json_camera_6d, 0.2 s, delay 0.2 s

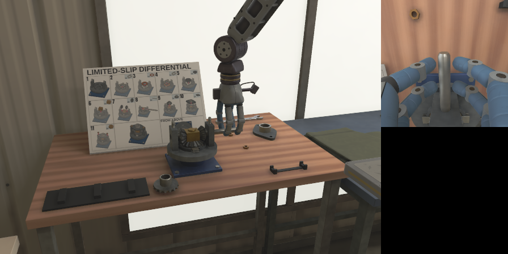R 123 6 1037, 3 93 38, 25 36 -90, 21, tips 18 -18 146, 18 19 146, -18 18 146, -18 -18 146. Base. Camera 496, -2 -93 -37
{"arm": {"position": [0.123, 0.006, 1.037], "rotation": [0.967, -0.123, 0.223, 0.253, 0.357, -0.899], "gripper": 0.021, "thumb": [0.018, -0.018, 0.146], "index": [0.018, 0.019, 0.146], "middle": [-0.018, 0.018, 0.146], "ring": [-0.018, -0.018, 0.146]}, "base": [0.000, 0.000, 0.000]}

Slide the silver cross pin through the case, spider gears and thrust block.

{"arm": {"position": [0.180, -0.002, 1.050], "rotation": [0.968, -0.113, 0.223, 0.249, 0.358, -0.900], "gripper": 0.022, "thumb": [0.018, -0.018, 0.146], "index": [0.018, 0.019, 0.146], "middle": [-0.018, 0.019, 0.147], "ring": [-0.018, -0.019, 0.147]}, "base": [0.000, 0.000, 0.000]}
